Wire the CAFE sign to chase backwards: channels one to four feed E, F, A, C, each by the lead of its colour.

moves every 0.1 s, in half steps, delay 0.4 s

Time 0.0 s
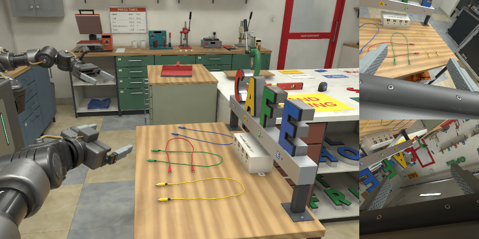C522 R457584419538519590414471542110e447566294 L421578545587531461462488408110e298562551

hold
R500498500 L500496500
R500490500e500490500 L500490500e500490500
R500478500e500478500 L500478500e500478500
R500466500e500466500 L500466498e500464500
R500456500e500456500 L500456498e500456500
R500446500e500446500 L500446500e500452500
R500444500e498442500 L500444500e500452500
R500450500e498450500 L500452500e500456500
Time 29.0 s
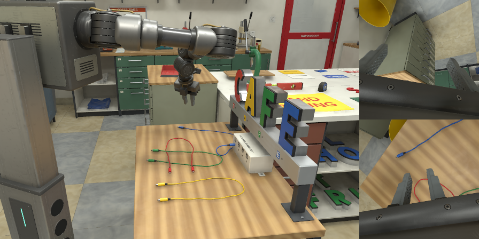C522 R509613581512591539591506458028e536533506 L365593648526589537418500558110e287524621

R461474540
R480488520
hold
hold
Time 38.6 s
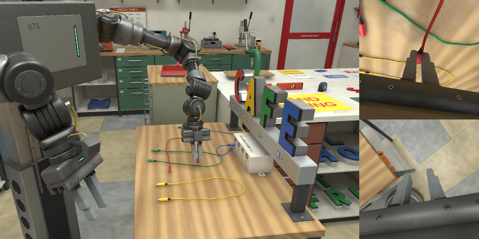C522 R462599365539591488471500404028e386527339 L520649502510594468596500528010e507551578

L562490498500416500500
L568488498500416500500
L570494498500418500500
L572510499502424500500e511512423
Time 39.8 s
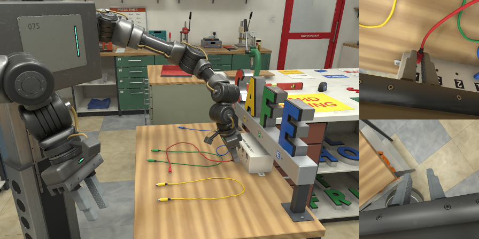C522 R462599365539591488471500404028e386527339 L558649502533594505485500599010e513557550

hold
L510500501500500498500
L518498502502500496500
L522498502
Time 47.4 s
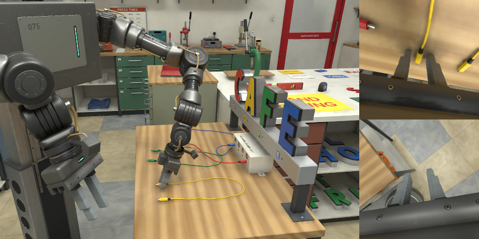C522 R462599365539591488471500404028e386527339 L485659474467594495516500401028e513555526

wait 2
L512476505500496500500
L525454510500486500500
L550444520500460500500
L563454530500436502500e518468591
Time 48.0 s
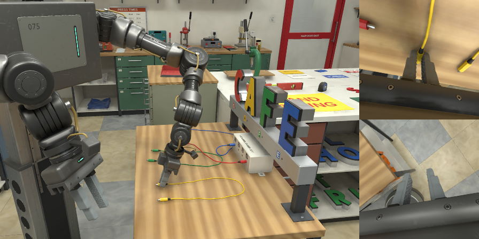C522 R462599365539591488471500404028e386527339 L484659474467594495516500401010e513556526

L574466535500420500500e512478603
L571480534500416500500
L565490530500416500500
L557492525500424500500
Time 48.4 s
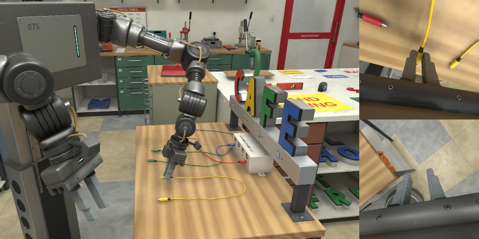C522 R462599365539591488471500404028e386527339 L491651476469594490533500406012e516551532

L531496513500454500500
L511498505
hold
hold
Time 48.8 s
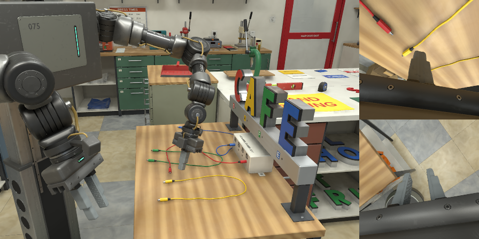C522 R462599365539591488471500404028e386527339 L504647483479594474578500438000e516549551

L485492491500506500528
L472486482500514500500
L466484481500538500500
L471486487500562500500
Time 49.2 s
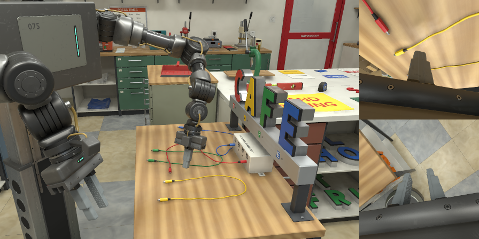C522 R462599365539591488471500404028e386527339 L507646485483594472586500449000e515549557

L477490492500578500500
L479494494500580500500
L477502494500574500500e506482431
L475510494500562500500
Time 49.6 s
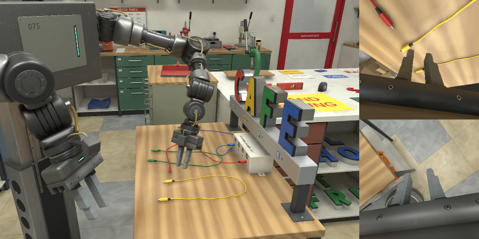C522 R462599365539591488471500404028e386527339 L502644482478594475576500435027e516549554

L478520496500538500500
L484526495500516500500
L490520499
hold
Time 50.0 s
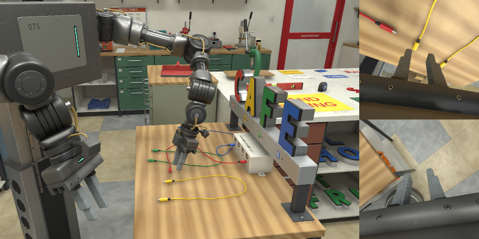C522 R462599365539591488471500404028e386527339 L498643480469594489534500406028e518545542

hold
hold
hold
L494518501
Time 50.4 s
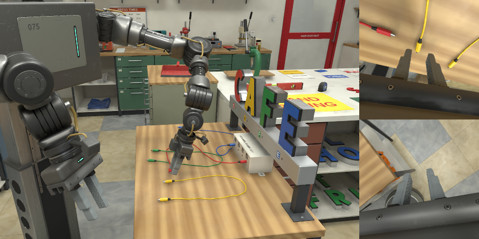C522 R462599365539591488471500404028e386527339 L495647479468594493523500403028e517547535

L488536501500498498500
L482550502
L484546499
L488538497
L492526497
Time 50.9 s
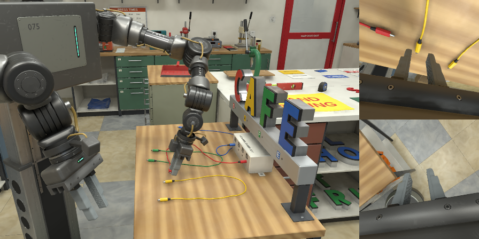C522 R462599365539591488471500404028e386527339 L494649479468594492523500403028e517548535

hold
L498504500
hold
L500500500500500500472
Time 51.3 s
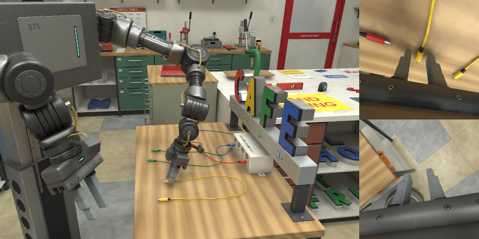C522 R462599365539591488471500404028e386527339 L491658479469595492524500403028e515554533

hold
hold
hold
hold
hold
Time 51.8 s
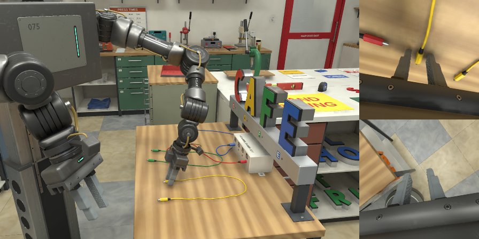C522 R462599365539591488471500404028e386527339 L491659479469595492524500403021e514555533

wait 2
L510478503500494500500
L525456508500486500500
L546444516500462500500
L559452527500438500500e511470581
L565466530500422500500
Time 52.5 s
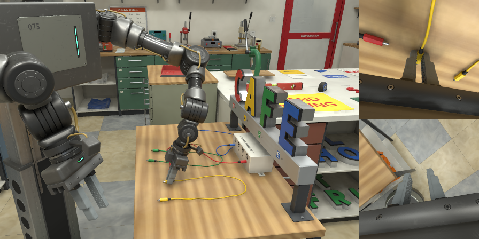C522 R462599365539591488471500404028e386527339 L491659479469595492524500403010e514555533

L563480528500418500500
L559490527500416500500
L559492525498418500500
L554492523498418500500
